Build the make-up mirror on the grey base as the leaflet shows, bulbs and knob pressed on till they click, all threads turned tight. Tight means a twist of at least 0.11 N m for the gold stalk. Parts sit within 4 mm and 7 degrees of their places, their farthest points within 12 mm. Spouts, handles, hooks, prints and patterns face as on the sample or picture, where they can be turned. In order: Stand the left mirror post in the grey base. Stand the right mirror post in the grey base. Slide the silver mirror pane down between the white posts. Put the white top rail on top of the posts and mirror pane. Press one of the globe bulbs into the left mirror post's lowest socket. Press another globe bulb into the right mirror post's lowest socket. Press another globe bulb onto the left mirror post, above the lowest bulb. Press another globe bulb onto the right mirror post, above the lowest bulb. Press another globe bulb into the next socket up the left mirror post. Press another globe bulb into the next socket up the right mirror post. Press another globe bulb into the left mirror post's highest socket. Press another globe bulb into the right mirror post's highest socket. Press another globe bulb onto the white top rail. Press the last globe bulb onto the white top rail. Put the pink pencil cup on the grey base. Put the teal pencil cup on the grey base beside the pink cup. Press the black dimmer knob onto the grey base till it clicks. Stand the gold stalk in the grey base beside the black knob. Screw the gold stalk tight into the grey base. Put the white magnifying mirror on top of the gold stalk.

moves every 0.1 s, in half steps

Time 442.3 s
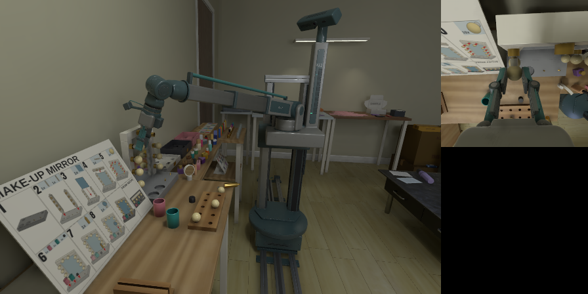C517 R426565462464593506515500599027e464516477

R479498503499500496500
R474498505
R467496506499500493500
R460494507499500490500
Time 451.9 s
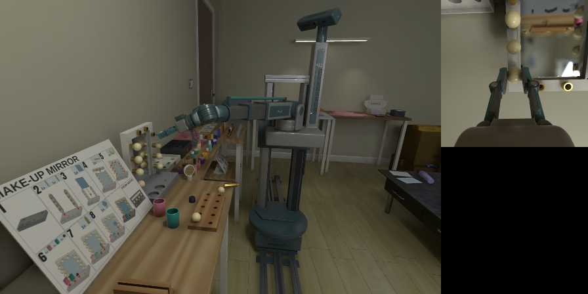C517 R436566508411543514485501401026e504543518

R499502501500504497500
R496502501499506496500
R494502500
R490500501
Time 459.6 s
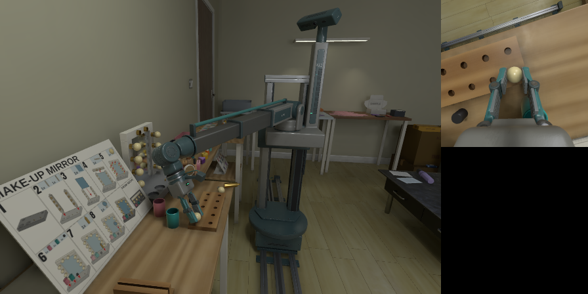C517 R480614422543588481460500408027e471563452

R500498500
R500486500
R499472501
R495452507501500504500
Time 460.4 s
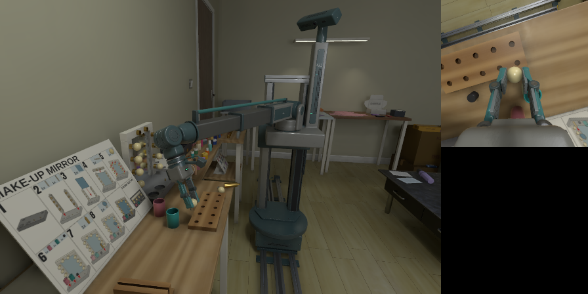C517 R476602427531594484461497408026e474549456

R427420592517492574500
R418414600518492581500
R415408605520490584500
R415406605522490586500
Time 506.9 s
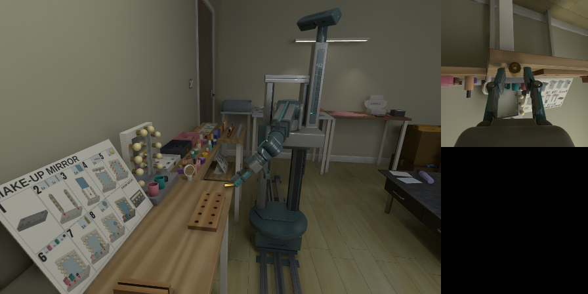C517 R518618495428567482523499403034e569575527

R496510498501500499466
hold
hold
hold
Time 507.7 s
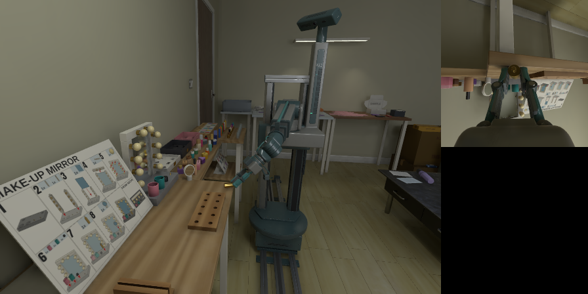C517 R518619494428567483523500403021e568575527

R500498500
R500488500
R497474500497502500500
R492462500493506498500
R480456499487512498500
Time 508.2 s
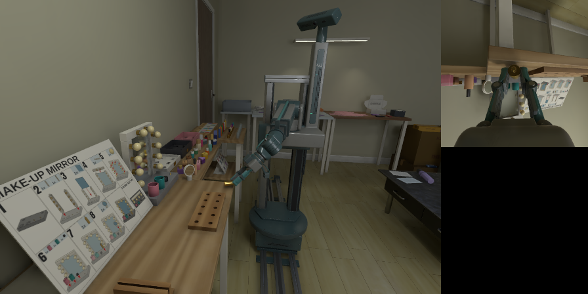C517 R518615494428567483522498403021e568573527

R461462495475522493500
R439470493462534488500
R415478491447548484500
R397480488434560482500
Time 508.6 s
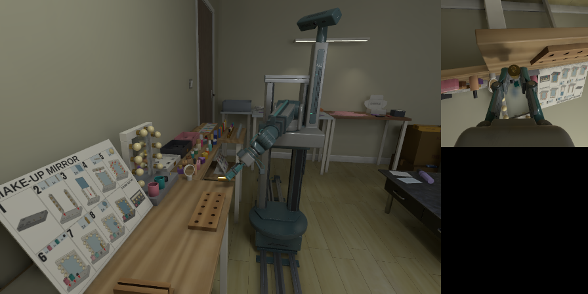C517 R509610493429568482504478402021e560568526

R385480486426570478500
R377478488422574477500
R379476492420576475500
R383476496420576475500
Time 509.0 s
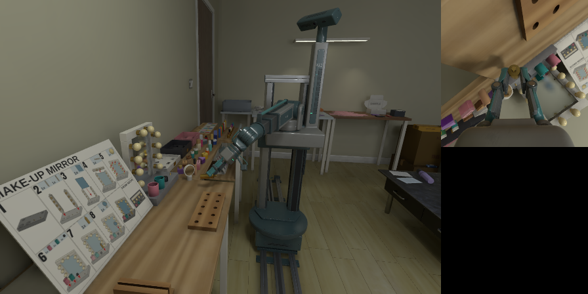C517 R489606491431570481461442428021e541564523

R389478504421578472500
R395476510421578472500
R403478518421580472500
R410478526423580473500
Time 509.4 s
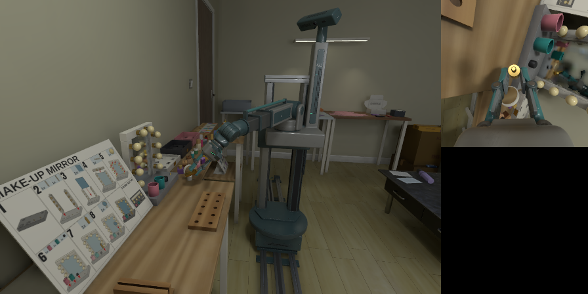C517 R470602492433571479430430486021e524560524

R418478535423580473500
R423476541423580473500
R429476546425580471500
R431476549425580471500
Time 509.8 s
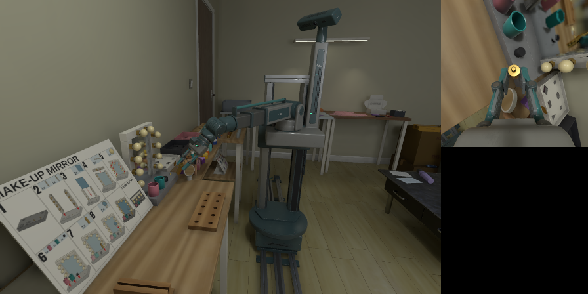C517 R457599499435573477428451549021e511557529

R438478548430576471500
R446482544436570475500
R456492535449556479500
R465502527461544484500
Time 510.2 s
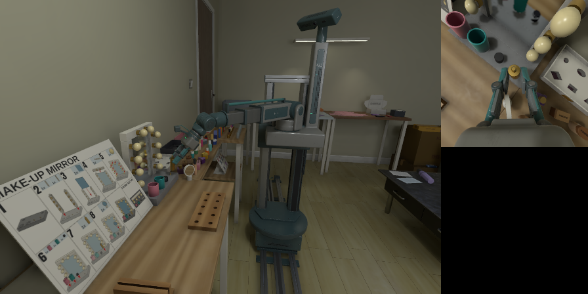C517 R447595506437574476452488587021e502553536

R478514517476528489500
R490522509
R497520503496506498500
hold
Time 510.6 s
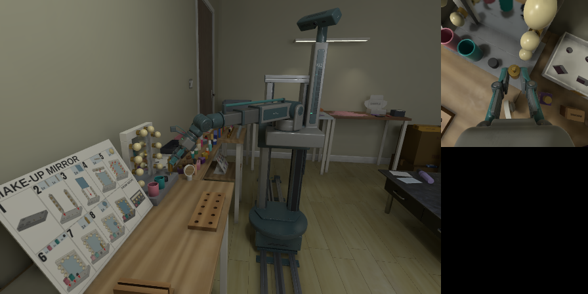C517 R444598509437574476463499593021e499556538

R500502500
hold
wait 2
R500500500499500499500
R499498501
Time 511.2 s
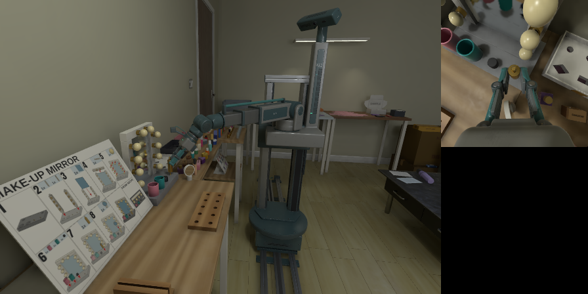C517 R444599509437574476464500593021e499556538

hold
hold
hold
R500502500500500503500
R501506499
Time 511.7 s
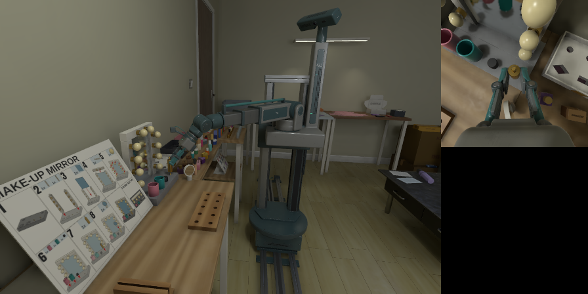C517 R444599509437574476464500593021e499556538

R501510499498500504500
R501512499
R500514500
R500514500
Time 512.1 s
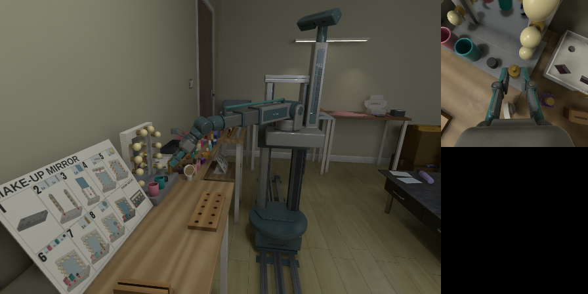C517 R444601509436573475464500593021e500558539

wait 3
R500500500
hold
hold
R500506500
R500510500500502500500
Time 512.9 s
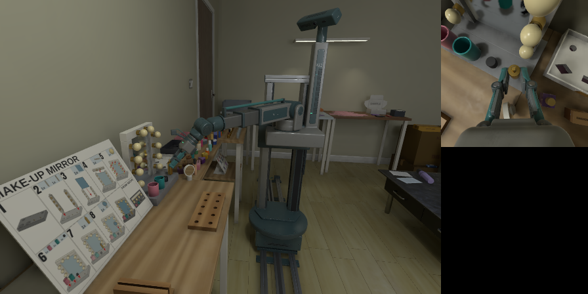C517 R444602509436573475464500593021e499559539

R501508499500516500500
R502504496501536499500
R502504493501564499500
R500504492501588499500
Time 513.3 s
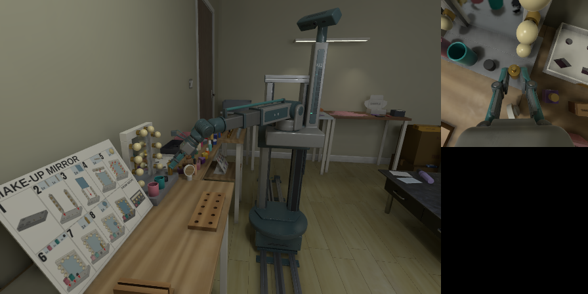C517 R444603508433573487481500598020e501560532

R499506490500608500500
R496504490499622499500
R493504490499630499500
R492504491499632501500
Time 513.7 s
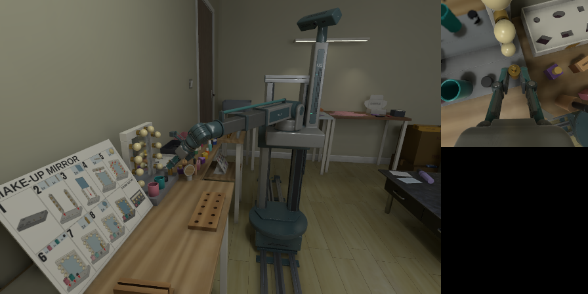C517 R443603507440573532546499589020e495560506

R490504493499632501500
R490504495500630503500
R490504495500612500500
R493504498501584501510
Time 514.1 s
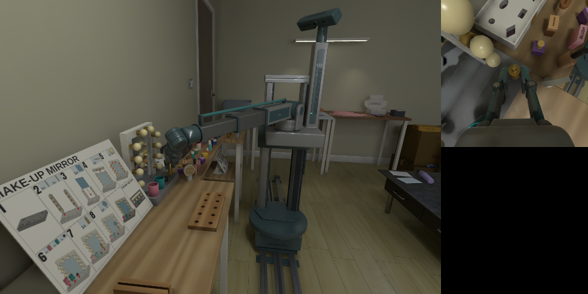C517 R442603505478573565594499533020e472560486

R494504500501552501508
hold
hold
hold
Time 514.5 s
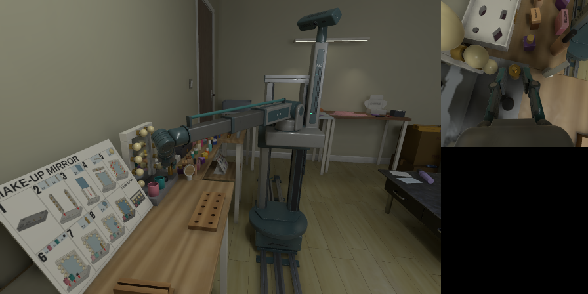C517 R441603505493572568599500511029e463561484

R501500501497488500500
R503500503497472500500
R505498506493440498500
R504498507492408497500
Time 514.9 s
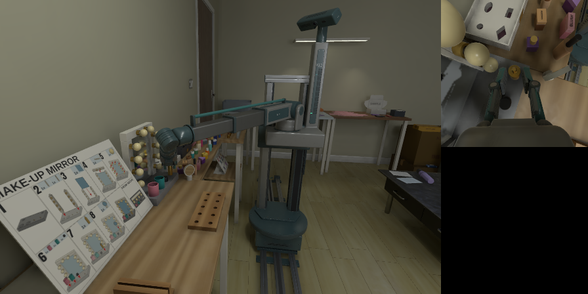C517 R442603506483574565597500525029e469560486

R504498510493384495500
R501496510493374495500
R500498508495370494500
R498498507496368496500
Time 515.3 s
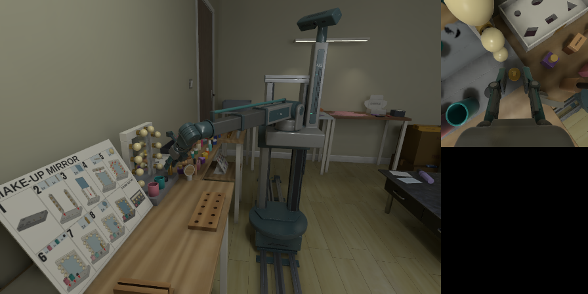C517 R442603507449578537558499582029e488558504

R497498506497370497500
R497496503499376499500
R499496501497382500500
R499498501497390500500
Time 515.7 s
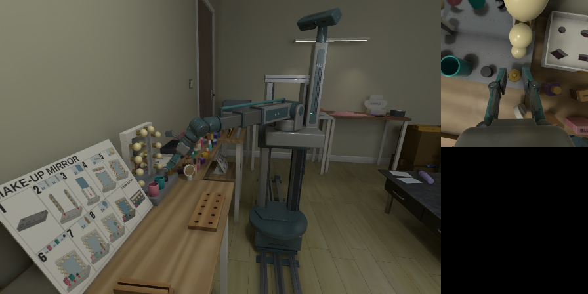C517 R442603508439579493488499599029e495557528

R500498503499394501500
R499498501499398501500
R499498501499402501500
R497498503499416501500
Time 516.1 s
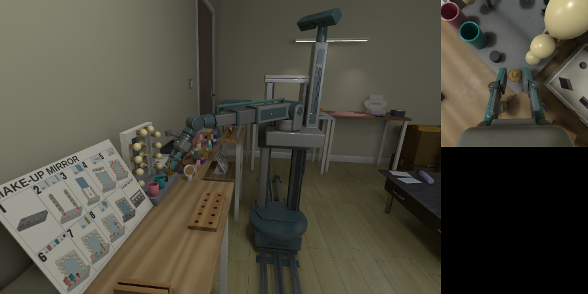C517 R442603508454579459433500575029e488557545

R499498501499434501471
R499498499499458501500
hold
R500500500
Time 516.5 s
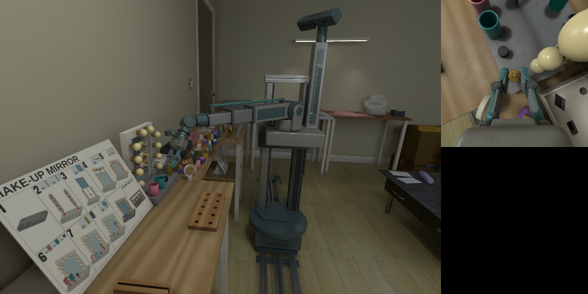C517 R441602508468579447414500551021e481557551

hold
hold
hold
R500502500500514500500
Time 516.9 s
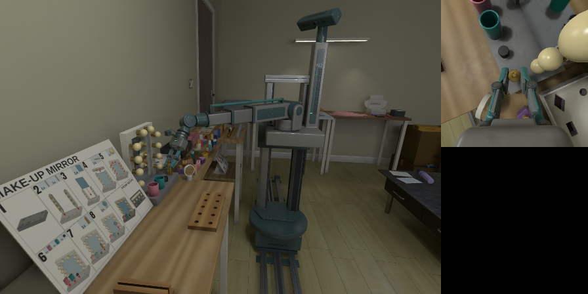C517 R441602508468578447414500551021e481557551

R501502499501532499500
R501502499501558499500
R501502499501578499500
R501502499500592500500
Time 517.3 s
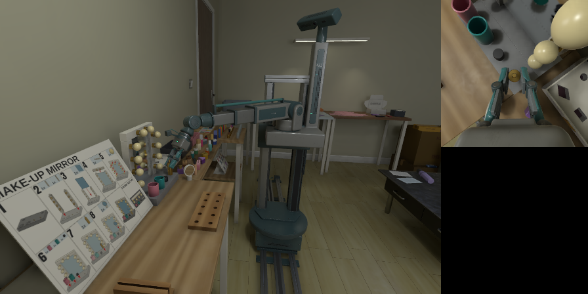C517 R442602508455579458431499573021e488557546

R501502499500596500500
R501502499499598499500
R499502499499606499500
R499502499499614499500
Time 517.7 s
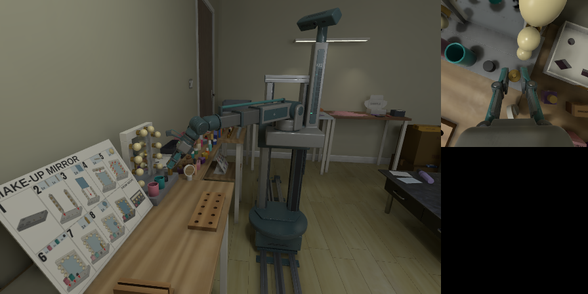C517 R442602508440579490482499598021e495557530

R499502499500622500500
R499502499499628501500
R497502500499630501500
R497502500499630501500
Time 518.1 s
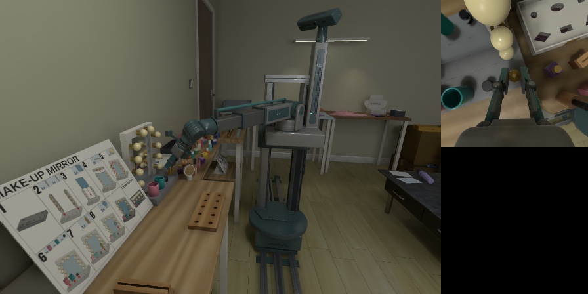C517 R442602507448579532552499585021e489557507

R499502501501630501500
R499502501501628501500
R499502501501608501500
R499502501501582501500
